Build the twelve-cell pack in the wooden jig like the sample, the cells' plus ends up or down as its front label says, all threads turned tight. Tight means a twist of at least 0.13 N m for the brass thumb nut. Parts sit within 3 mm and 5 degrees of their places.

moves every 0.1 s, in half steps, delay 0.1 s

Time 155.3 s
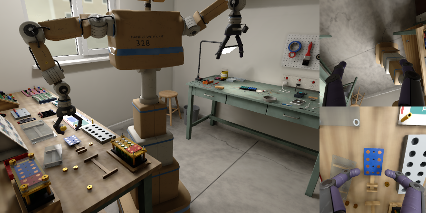C522 R385628482500600500573500569054t500464635i500535635e359509491 L590535507500600500409500459126t500575646i500426647e606460558

hold
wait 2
R502498501
R503498502
hold
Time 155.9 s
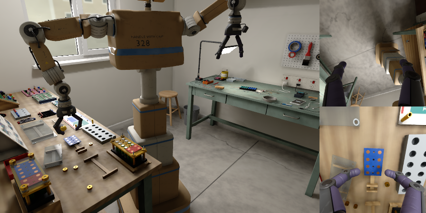C522 R385629482500600500573500569054t500464635i500535635e359509491 L590535507500600500409500459126t500575646i500426647e606460558

hold
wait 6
R501516503
R501536503
R502542504
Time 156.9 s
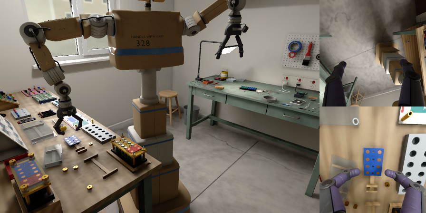C522 R385630482500600500573500569054t500464635i500535635e359511491 L590535507500600500409500459126t500575646i500426647e606460558

R502538504e520530479
R502530504e519526481
R502522501
R501510503
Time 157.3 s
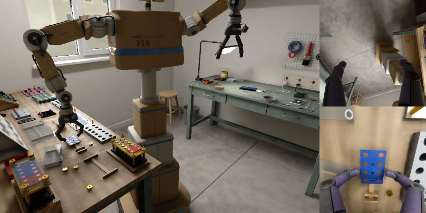C522 R385639482500600500573500569054t500464635i500535635e363517487 L590535507500600500409500459126t500575646i500426647e606460558

R501502503
R501500503
hold
hold
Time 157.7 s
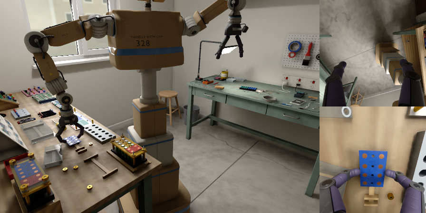C522 R385641482500600500573500569054t500464634i500535635e364519486 L590535507500600500409500459126t500575646i500426647e606460558

R501500503499498502500t500502500i500499500
R501502503t500505499i500494499
R501502503
Ri500494499
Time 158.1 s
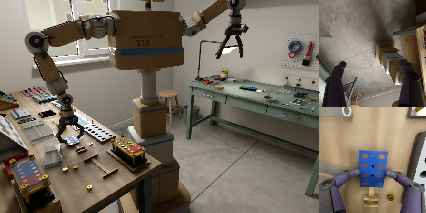C522 R385641482499600500572501569053t500465634i500534635e364519486 L590535507500600500409500459126t500575646i500426647e606460558

R501500503501502498500t500504499i500494499
hold
R501500503500500500500
hold
R501490503
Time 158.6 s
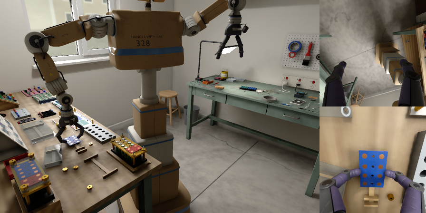C522 R385641482500600500573500569052t500465634i500534635e364519486 L590535507500600500409500459126t500575646i500426647e606460558

R501478503
R501460503
R499440502t500504498i500494498
R500416500i500493498
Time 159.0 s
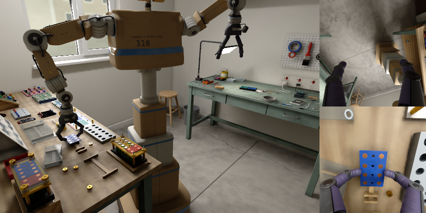C522 R385637482500600500573500569049t500466634i500533635e362516487 L590535507500600500409500459126t500575646i500426647e606460558

R504400500t500505498i500492497
R522400495t500506498i500491497
R542414486t500507498i500490497
R567446476
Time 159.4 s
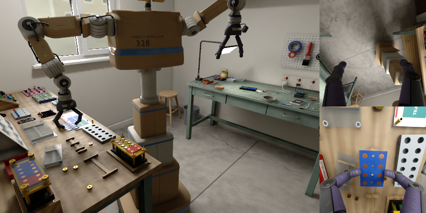C522 R387618481500600500573500569050t500466633i500532634e356504496 L590535507500600500409500459126t500575646i500426647e606460558

R591478467
R604494461
R602498462
R599498466e574534416
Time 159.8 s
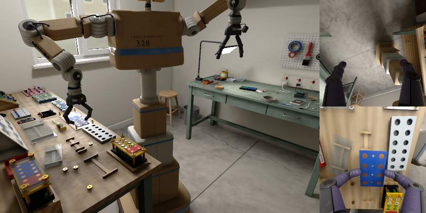C522 R405611474500600500573500569050t500466633i500533635e362509485 L590535507500600500409500459126t500575646i500426647e606460558

R602496465500498500500e586530419
R602496465e592528428
R602498465
R603498463
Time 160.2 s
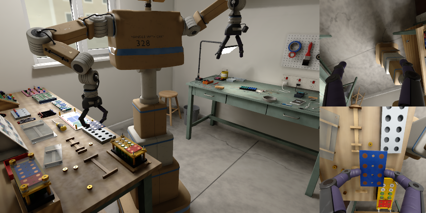C522 R426611466500600500572500569050t500466633i500533635e380516469 L590535507500600500409500459126t500575646i500426647e606460558

R603496463
R599496466e602496458
R591498467e598492467
R574508473e580502482
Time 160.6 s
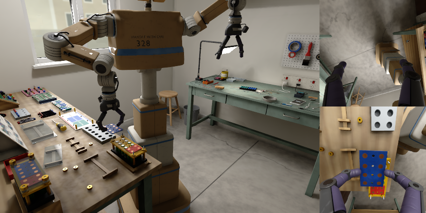C522 R448612458500600501572500569050t500466633i500533635e401519459 L590535507500600500409500459126t500575646i500426647e606460558

R548522483
R524538492
R507546497
R499544502
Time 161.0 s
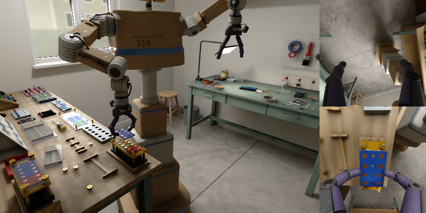C522 R460616453499600500572500569050t500466633i500533635e414521457 L591535507500600500409500459126t500575646i500426647e606460559

R498536503
R496520502
hold
R499498502
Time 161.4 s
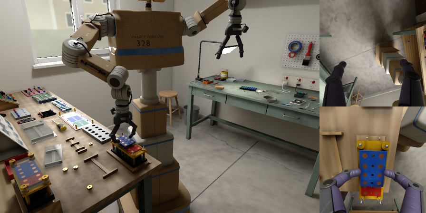C522 R460625453500600500572500569050t500466633i500533635e415526458 L591535507500600500409500459126t500575646i500426647e606460559

hold
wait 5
R497502501501500498500
R497506501504500498500
R497508501
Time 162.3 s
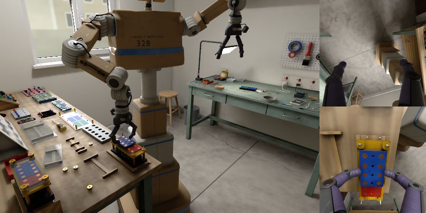C522 R460625453500600501572499569050t500466633i500533635e415526458 L591535507500600500409500459126t500575646i500426647e606460558

R499506502
R499502502
hold
hold
hold
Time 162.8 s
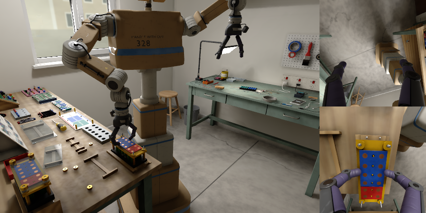C522 R460627453501600502572498569050t500466633i500533635e415527459 L591535507500600500409500459126t500575646i500426647e606460559

hold
hold
hold
R496498502
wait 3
R498496503500498500500t500503499i500495498
Rt500499500i500499500
Rt500499501i500501501
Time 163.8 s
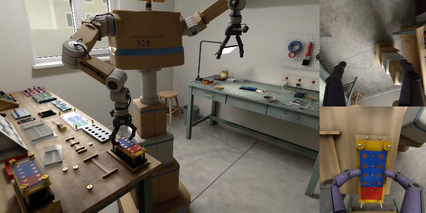C522 R460627453501600502572498570050t500466633i500533635e415527459 L591535507500600500409500459126t500575646i500426647e606460559

R497494501
R499480502
R499464502500502500500t500499501
R499458502i500501500
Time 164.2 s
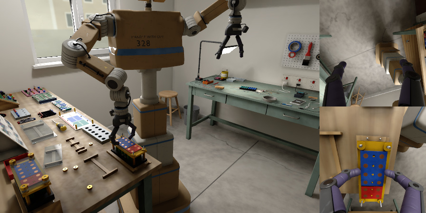C522 R460625453501600502571498570052t500465634i500534635e414526458 L590535507500600500409500459126t500575646i500426647e606460559

R501462503
R499476502i500502500
hold
hold
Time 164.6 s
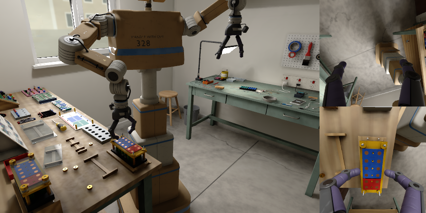C522 R460618453501600502572498569053t500464635i500534636e413523457 L591535507500600500409500459126t500575646i500426647e606460558

hold
Rt500498501i500502501
Rt500489507i500510507
Rt500480511i500524511
Rt500468510i500529510
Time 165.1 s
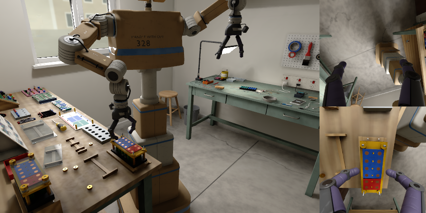C522 R460618453501600502572498569060t500461637i500538637e413523457 L591535507500600500409500459126t500575646i500426647e606460558

Rt500473505i500525505
Ri500517501
Rt500493499
Rt500497499
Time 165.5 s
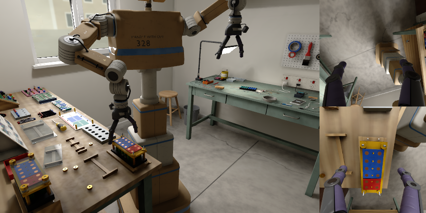C522 R460618453501600502572498569126t500427647i500572647e413523457 L591535507500600500409500459126t500575646i500426647e606460559

hold
R493488500t500512500i500488500
R481472500
R455470500500504500500t500512499i500490499
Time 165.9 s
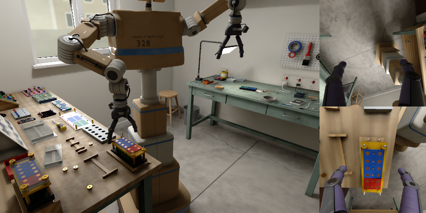C522 R459617453501600502572498569119t500432647i500568648e412522457 L591535507500600500409500459126t500575646i500426647e606460559

R419482497500510500500t500507499i500491499
R397494495500512500500t500505500i500489500
R390498495499512502500t500505500i500490500
R390498495497512501500t500506500i500495500
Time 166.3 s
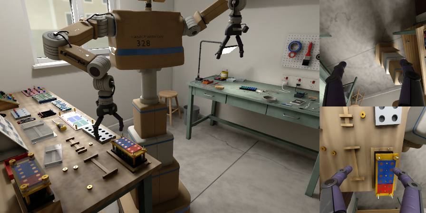C522 R441614452501600502577498564096t500442646i500555647e398519460 L590535507500600500409500459126t500575646i500426647e606460559

R393498494500510500500t500501500i500499500
R393498494500510500500t500500501i500493500
R390496495499512502500t500501500i500499500
R392496496499512502500t500504500
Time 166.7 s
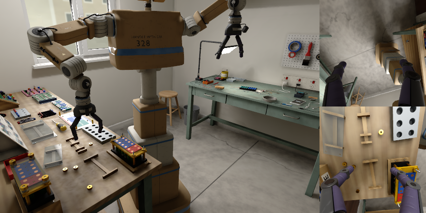C522 R418614450501600501581499558088t500445647i500549647e379515469 L590535507500600500409500459126t500575646i500426647e606460558

R392498496499512502500t500505500i500496500
R393498494499512502500t500502500i500501500
R393498494500512500500
R402502495498510499500
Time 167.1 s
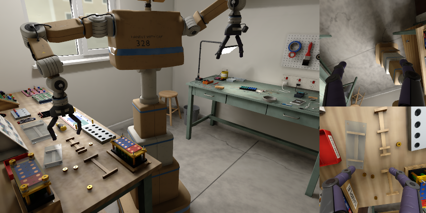C522 R394614449500600501586500550082t500449646i500548647e367511479 L590535507500600500409500459126t500575646i500426647e606460558

R415512496497510501500
R439530500499508502500
R464548501
R486554500
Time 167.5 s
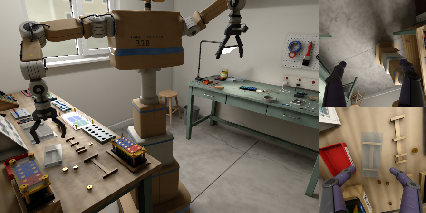C522 R377619447501600500589499545084t500449646i500550647e363509484 L590535507500600500409500459126t500575646i500426647e606460558

R497546501
R502530504
R502512504
hold
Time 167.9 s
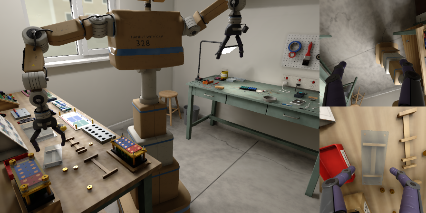C522 R376628447500600500589500545084t500449646i500550647e367515481 L590535507500600500409500459126t500575646i500426647e606460558

hold
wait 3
R503496502
hold
hold
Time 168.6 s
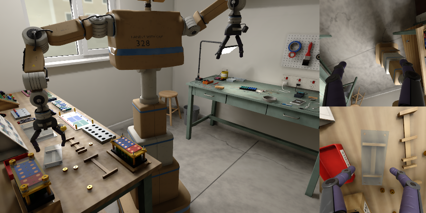C522 R377629447500600500589500545084t500449646i500550647e367515481 L590535507500600500409500459126t500575646i500426647e606460558

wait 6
R501514506
R500532507
R500536507499502502500e521522482
R501534506
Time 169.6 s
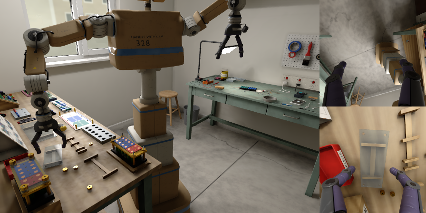C522 R377631448500600500589500545084t500449646i500550647e368518480 L590535507500600500409500459126t500575646i500426647e606460558

R502526501
R501520503
R501510503
R501504503
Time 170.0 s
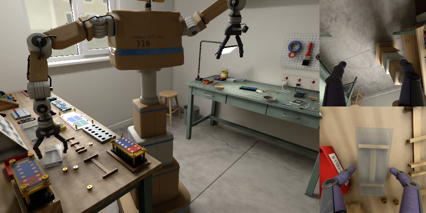C522 R377639448500600500590500544084t500449646i500550647e372521478 L590535507500600500409500459126t500575646i500426647e606460558

hold
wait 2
Rt500504500i500496500
R501498503500498500500
Rt500504500i500496500
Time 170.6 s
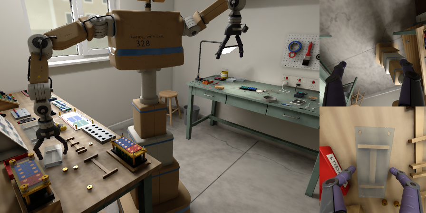C522 R377640448500600500590500544081t500451646i500549647e372522478 L590535507500600500409500459126t500575646i500426647e606460558

R502498504500500500500i500495500
R502496504500502500500t500502500
Rt500498500i500499500
Rt500512499i500480498
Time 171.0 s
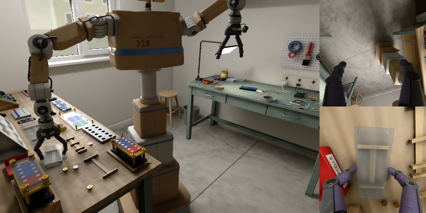C522 R377640448500600500590500544074t500453646i500544647e372522478 L590535507500600500409500459126t500575646i500426647e606460558

Rt500526496i500462491
Rt500537491i500449482
Rt500531493i500457486
Rt500521494i500476491
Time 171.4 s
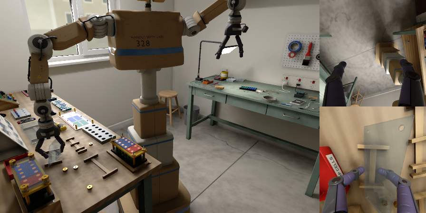C522 R377640448500600500590500544017t500476643i500510638e372522478 L590535507500600500409500459126t500575646i500426647e606460558

Rt500509500i500498504
Rt500502502i500507508
R501496503t500499503i500507507
R501490503
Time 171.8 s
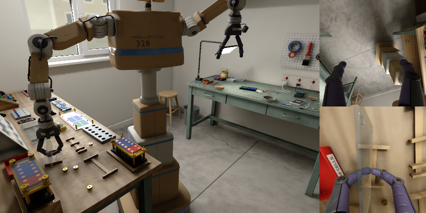C522 R377640448500600500590500544002t500486642i500505640e372522478 L590535507500600500409500459126t500575646i500426647e606460558

R501478503t500489503i500515505
R501468503t500480502i500526504
R501460503t500488502i500516503
R501454503t500489501i500517501
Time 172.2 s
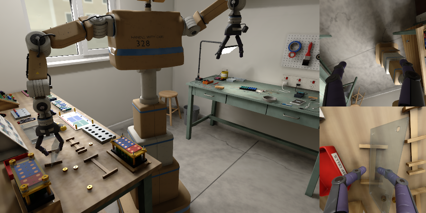C522 R377635448500600500590500544034t500472646i500523646e370520479 L590535507500600500409500459126t500575646i500426647e606460558

R501460503t500487500i500517500
R501476503t500488500
R502492501
hold
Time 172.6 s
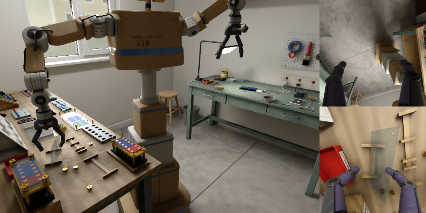C522 R377629448500600500590500544065t500458646i500540647e367515481 L590535507500600500409500459126t500575646i500426647e606460558

R501496503
Rt500498500i500502500
Rt500489500i500511500
hold
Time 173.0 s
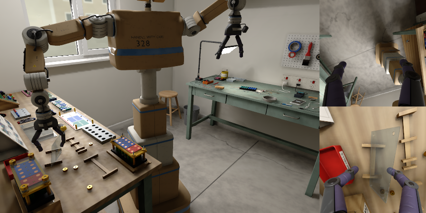C522 R376629448500600500590500544069t500457646i500543646e367515481 L590535507500600500409500459126t500575646i500426647e606460558

R501498503
hold
Ri500501500
hold
